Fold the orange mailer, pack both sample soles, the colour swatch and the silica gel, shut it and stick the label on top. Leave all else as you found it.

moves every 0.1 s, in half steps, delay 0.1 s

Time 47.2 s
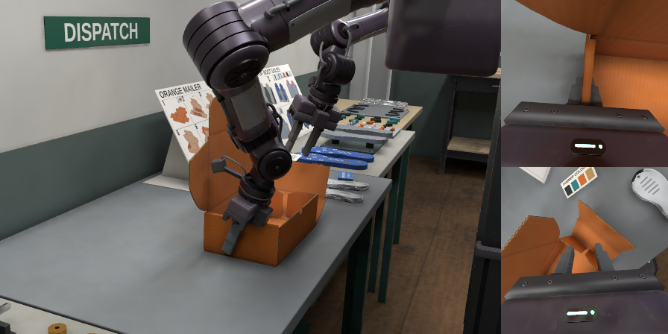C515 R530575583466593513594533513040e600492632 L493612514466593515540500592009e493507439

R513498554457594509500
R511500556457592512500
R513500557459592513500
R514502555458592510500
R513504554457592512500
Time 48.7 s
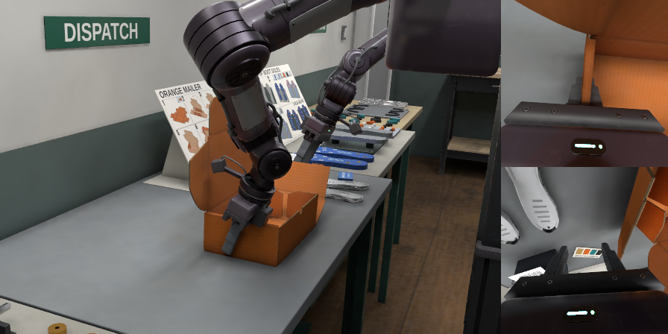C515 R535592610458591497461479410060e622484631 L493612514466593515540500592009e493507439

hold
hold
hold
R498500496
R497500495
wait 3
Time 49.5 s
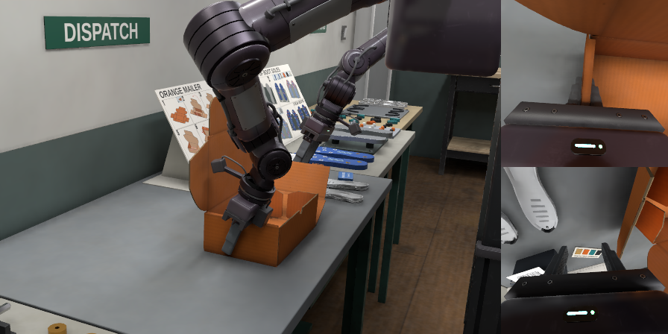C515 R534592609458591497461479410060e622484631 L493612514466593515540500592009e493507439

R490498474e485508503
R478496448e471518504
R469488434
R470482426
R471482425
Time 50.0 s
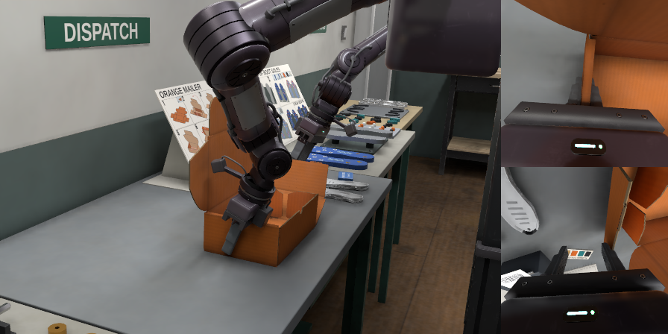C515 R529590596458591498461480410059e615489632 L493612514466593514540500592009e493507439

R469484424
R469486431
R472492433
R472498436
R474504440
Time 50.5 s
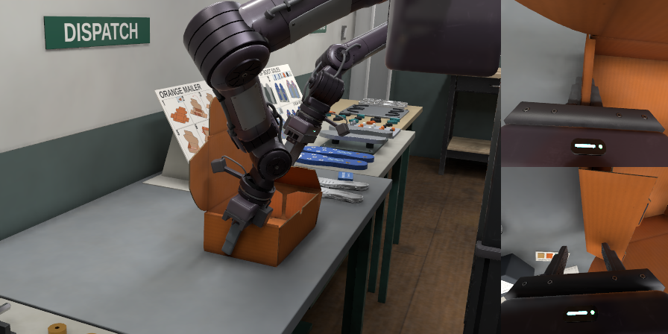C515 R521587577458591497461479410060e603499630 L493612514466593515540500592009e493507439

R479512450
R483518461500500500497e460526486
R488526470
R490530477500500500490
R494532482
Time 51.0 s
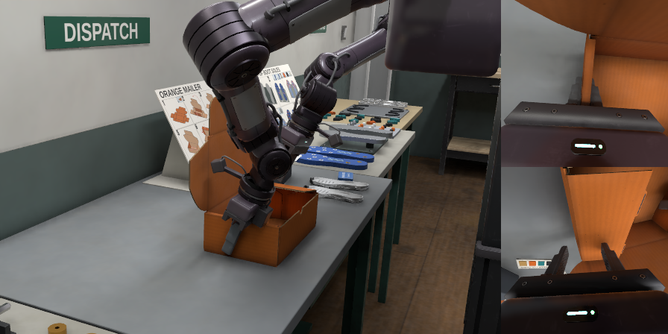C515 R516592567458591497461479410050e594507626 L493612514466593515540500592009e493507439

R496534489500500500492
R501536496501500498500
R504536501504500498489
R505532507508500496500
R506532502509498495490
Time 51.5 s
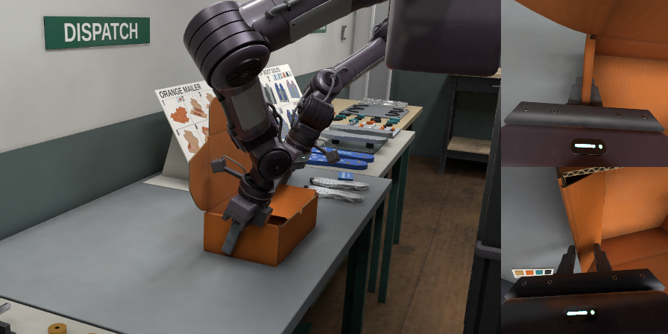C515 R516601567459591501460483410031e592511623 L493612514466593514540500592009e493507439

R505534507513500493492
R505538504515500491491
R506544505518500491500e468520479
R505540507516500493486
R503524505509500495500
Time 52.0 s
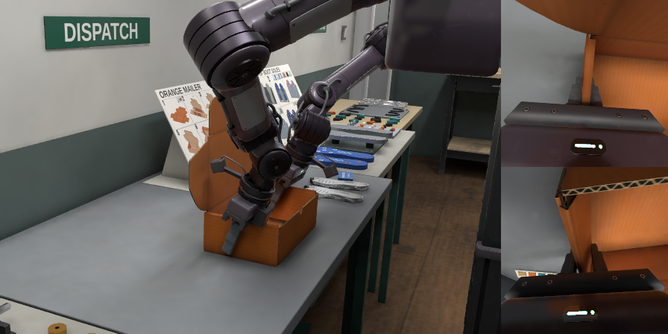C515 R516609568465592514460499408014e586515619 L493612514467593515540500592009e493507439

hold
hold
hold
R501510496498500499497
hold
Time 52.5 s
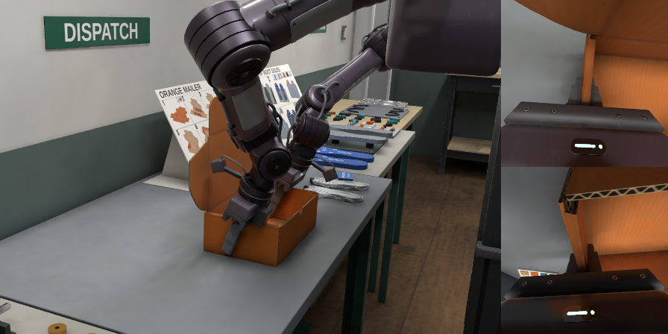C515 R517609569465593515460500408009e585516619 L493612514467593514540500592009e493507439

hold
R499508494
hold
R499514494
R499520494
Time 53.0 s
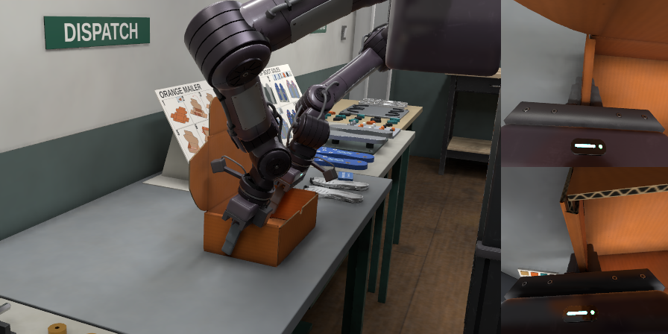C515 R517610569465593515460500408009e585516618 L493612514467593514540500592009e493507439

R499528494
R499532494
R501534496498500499503
R501536496498500499497
R501536496
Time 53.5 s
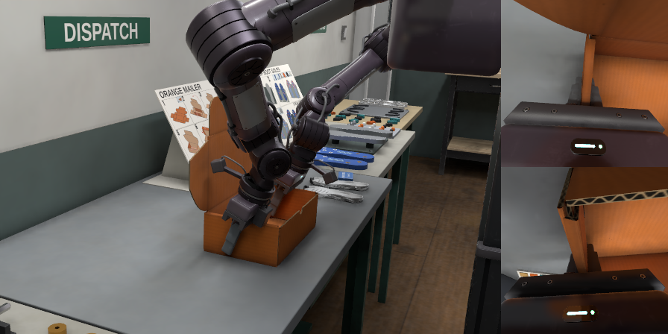C515 R517611569465593515460500408012e585516618 L493612514467593514540500592009e493507440

R501534496500500500497
hold
R498528496500500503500
hold
hold
R498500499500500500500 L498500499500500500500
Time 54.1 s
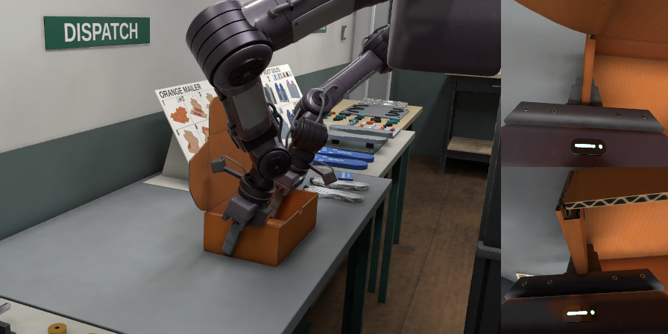C515 R517612569467593515460500408009e585517617 L493612514467593514540500592009e493507440

hold
L498500499
hold
hold
R504498498500500500500 L504498498500500500500
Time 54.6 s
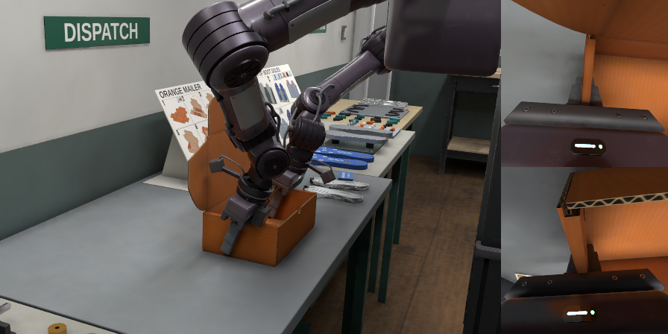C515 R517612569469594514460501408009e585517617 L493612514467593514540500592009e493507439

hold
hold
R500498500
R500498500502500501517 L500498500500500500517
hold
hold
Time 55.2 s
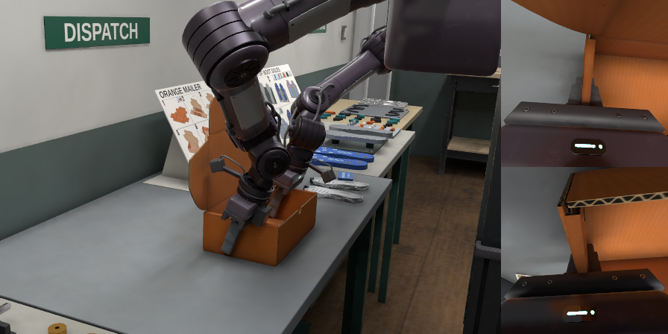C515 R517612569470594514460501408009e585517617 L493612514467593514540500592009e493507439

hold
hold
hold
R507490495502500507500 L508486496503500503500
R520460488502500510500 L523450490502500504500
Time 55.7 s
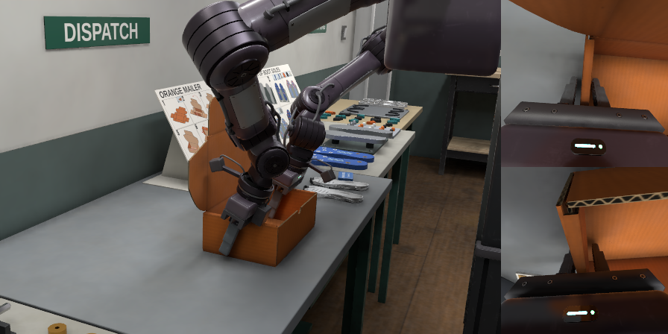C515 R517611568468594514460500408026e586517618 L493610514467593515540500592026e494506438

R535430482 L535418485e499484473
R542410480 L539404483e498482477
R542408493498500499540 L534402484500508500500e495476481
R543422520498502496540 L518408481496528499500
R545448552498502490540 L504416480490550497500
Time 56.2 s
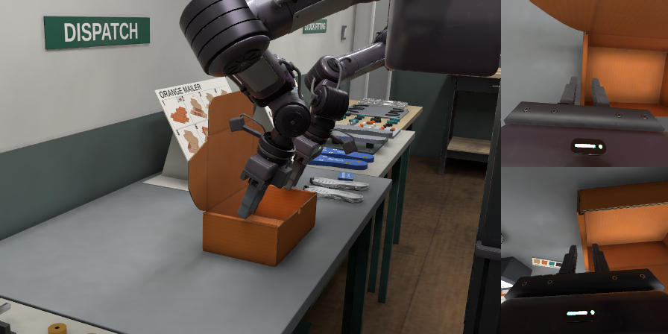C515 R528589567466593514460499408026e594514622 L502586509468593518549501587026e493499430

R547478585496504486540 L494426479485566496500
R554500605494504482540 L491432480485574496500
R561510609492502481540 L491434480485576496500
R568516604490504481537 L488434480484576495500
R572520595489504478500 L482438481484576495500e499450486
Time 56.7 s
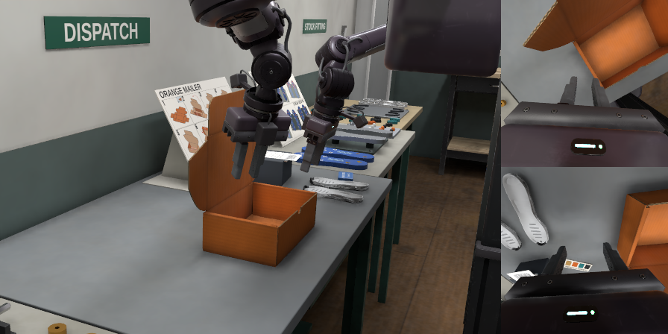C515 R543588594482598508457499410071e613495630 L499566504486597521593506536026e494484419

R578522591490504477500 L472442487487576494514
R579524590489504478500 L452452499487576494500e485456519
R568520575490504481500 L431468516487570494500e470444550
R535510539 L412486532488558496500e463440571
R510502510 L418496531491544498500e471454574
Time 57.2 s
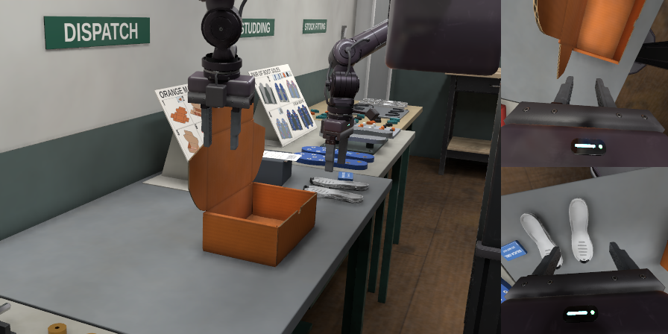C515 R560594614499600499454499411088e622485631 L483556506503599512595501469040e489470427

R501498498501500498500 L455498515496522499500
L490498500
hold
R504498495
hold
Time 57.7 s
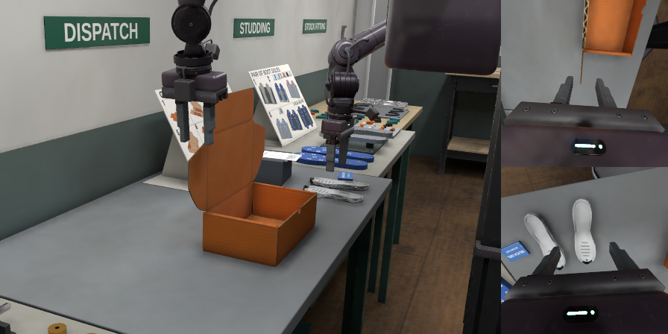C515 R560593614500600500454500411088e622485631 L477556508505599510592500460040e487467432

hold
L498502499
R500500500 L498502496
hold
hold
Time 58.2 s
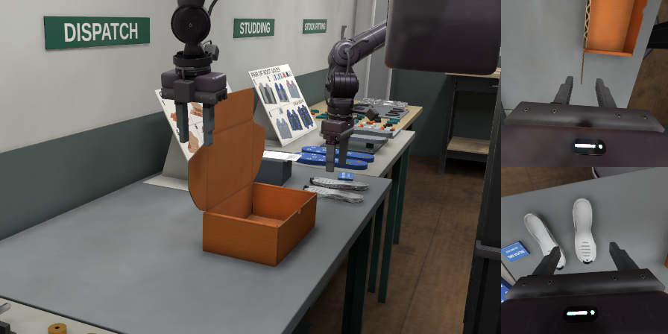C515 R560594615500600500454500411088e622485631 L477556508505599510592500460040e487467431

hold
R498528499500500500479
R496558502
R496566502
R497562500
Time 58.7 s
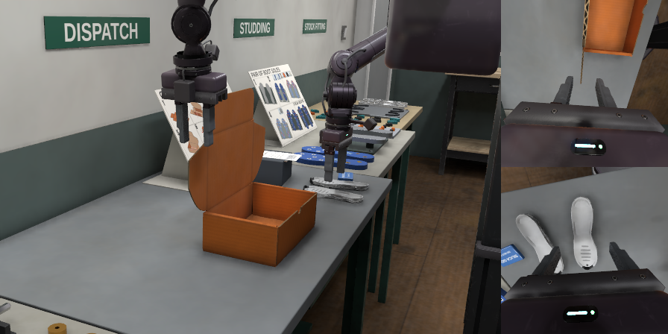C515 R559604615500600499454500411082e619491631 L477556508504599510592500460040e487467431

R498554499 L501498498
R501542498
R501526498
R501514498e489508501
R501506498
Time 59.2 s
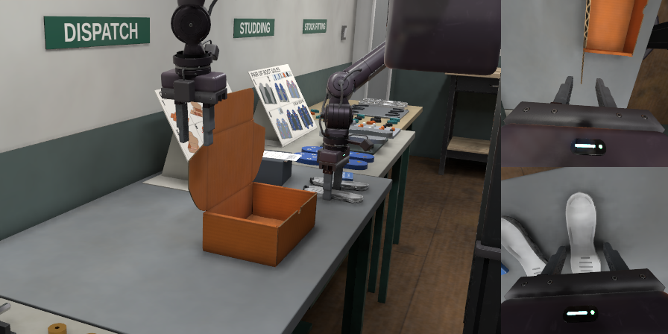C515 R559615615500600500454500411067e615497629 L477556508504599510592500460040e487468432

hold
R501500498500500500466
hold
hold
hold
hold
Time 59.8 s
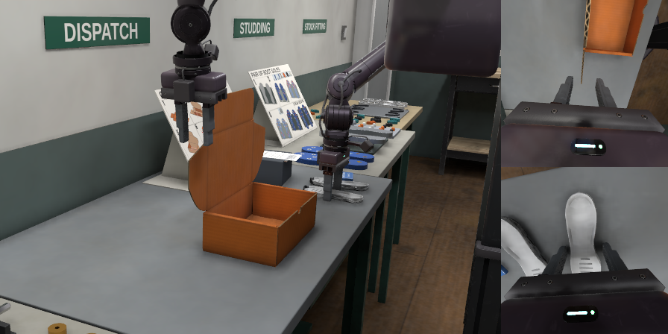C515 R559615615500600500454500411051e615497630 L477556508504599510592500460040e487468432

hold
hold
hold
hold
hold
R497454495500496500495
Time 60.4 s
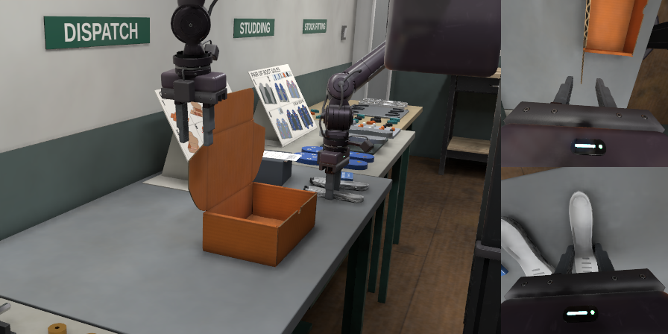C515 R559615615500600500454500411036e615497630 L477556508504599510592500460040e487468432

R492412488500486500500
R479412472502458501500
R467432452500430500500
R457450445501418498500
R453464444501416498500
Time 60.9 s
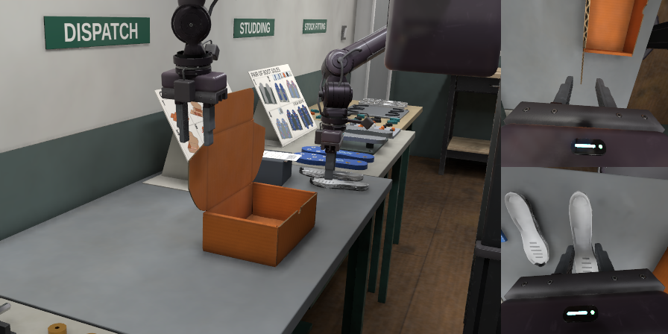C515 R553597608500600500492500400036e614493631 L477556508504599510592500460040e487468432

R453470441500416500500
R454472437500416500500e438526496
R450472426500416500500e421524493
R445474412500422500500e398514489
R443482399500440500500e376500484
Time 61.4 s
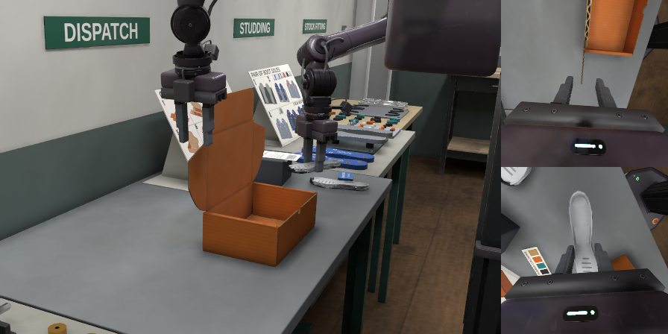C515 R539589590500600500567500425036e594499629 L477556508504599510592500460040e487467432

R442488391500460500500e364488474
R446492386500474500500e359480458
R448496386500482500500e360468443
R450496387500486500500e366462427
R450498390500486500500e386478415
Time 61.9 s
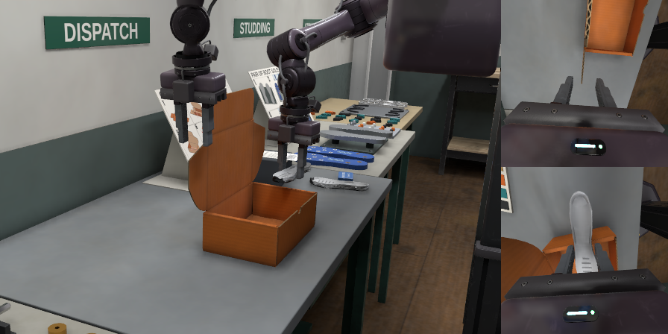C515 R524587559500600500587500451036e556492616 L476556508504599510592500460040e487468431

R454510395500486500500e414506412
R460526406499488502500e437520416
R477556443499492502500
R494584479
R503596500
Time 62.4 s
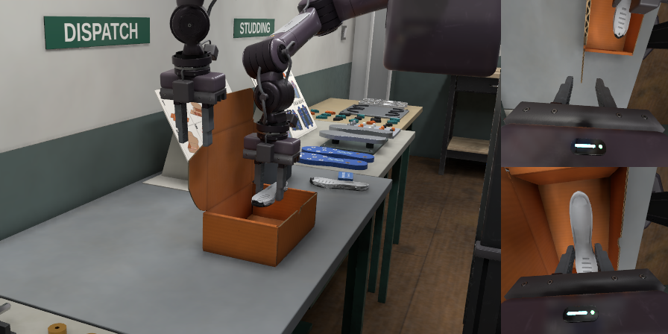C515 R513596537501600501592500460036e542499597 L476556507505599510592500460040e487468431

R503592505e516554480
R503564503
R504532501
R503510503
hold
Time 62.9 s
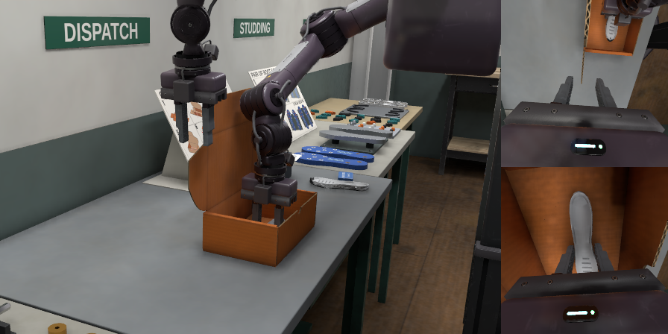C515 R513614537500600500592500460036e545507593 L477556508504599510592500460040e487467431

hold
hold
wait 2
R504498501
hold
R504498501
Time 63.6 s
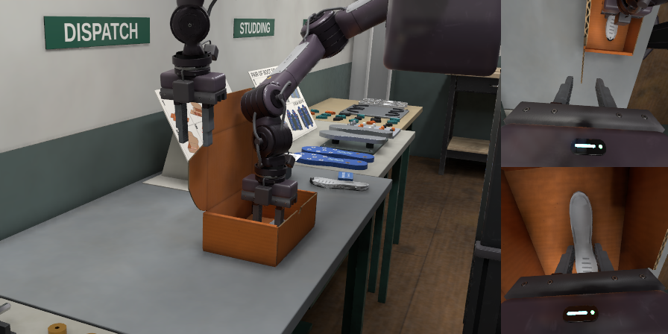C515 R513614537500600500592500460036e545507593 L477556508505599510592500460040e487467431

hold
hold
R502498501500500500517
hold
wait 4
R503490500
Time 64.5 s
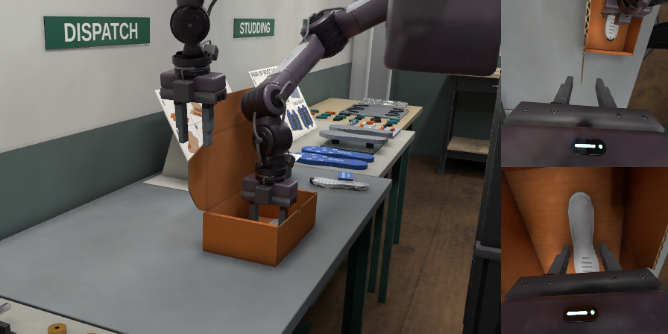C515 R513614537500600500592500460053e545507593 L477556508505599510592500460040e487467431

R503452500
R503412503
R502394504
R507396511500502500536e487436526
R523422542500510500500e500424544
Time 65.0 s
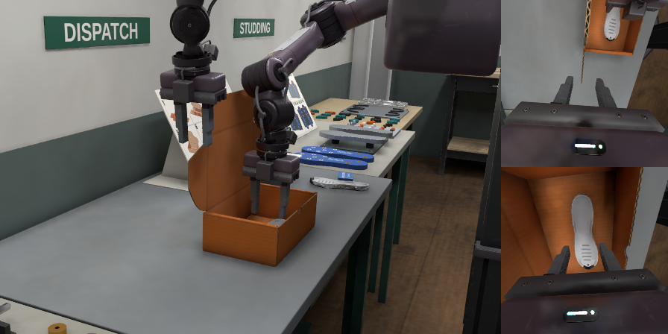C515 R513595537500600500591500460053e543496600 L477556508505599510592500460040e487468431

R539454578501520498500e534442572
R551480598498526499500e564470580
R555496607498528499500e581484581
R554502608500528500500e588488572
R552502604500528500500e595486564
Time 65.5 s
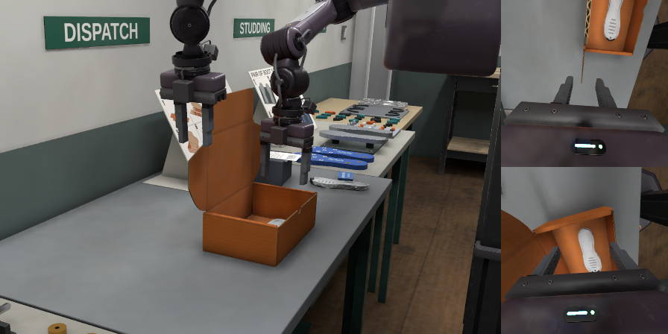C515 R525586561500600500581500441089e561487621 L477556508505599510592500460040e487468431

R552500601500530500500
R553502603501530498500
R555504604501534498500
R558508604500538500500
R559510602500544500500
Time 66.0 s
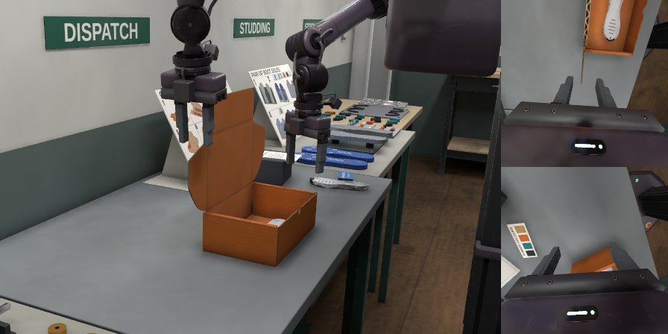C515 R539587590500600500559500419089e592482634 L477556508505599510592500460040e487468431

R560510598500548500500
R561512596500550500500
R561512596500552500500
R561512596502552501500
R561512596503550500500
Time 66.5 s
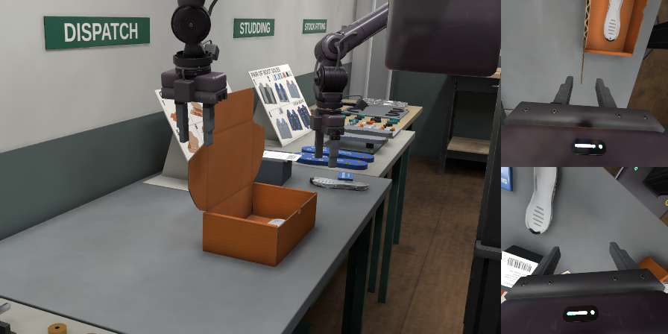C515 R555591618500600499515499401089e617478633 L477556508504599510592500460040e487468431

R561512596501550498500
R556512589500548500500
R536506555500530500500
R511500514
hold
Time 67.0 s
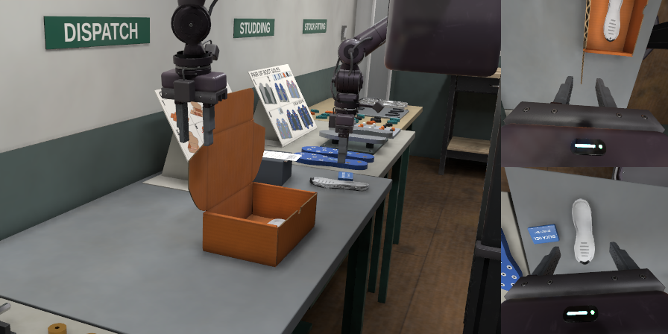C515 R568594639500600499477499403089e625476631 L477556508504599510592500460040e487468432

hold
hold
hold
R501498496
hold
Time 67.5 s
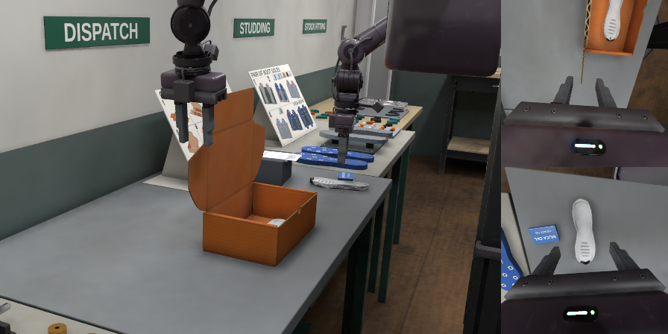C515 R568594639500600500478500403089e625476631 L477556508504599510592500460040e487468432

hold
hold
R497528497500502500478
R496556499
R496566499
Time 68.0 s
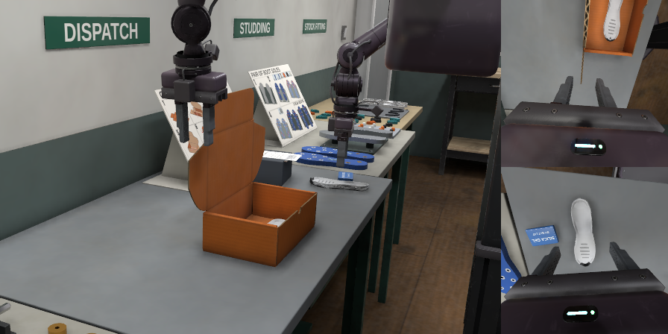C515 R567600639501600500477500403089e621479632 L477556508504599510592500460040e487468432

R494562501e452522508
R498552499e457518506
R498538499
R503526497
R503514497
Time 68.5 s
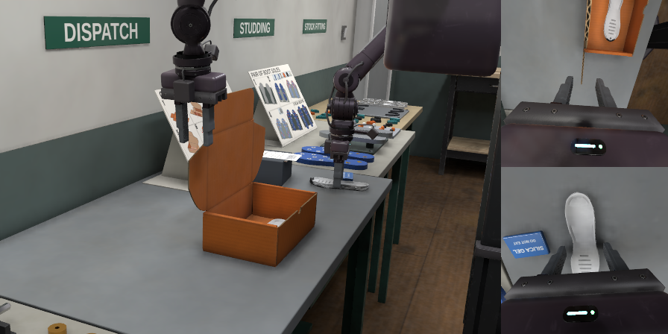C515 R567614639501600500477500403067e612484633 L477556508504599510592500460040e487468431

R501506498
hold
hold
R501496496502500501466
hold
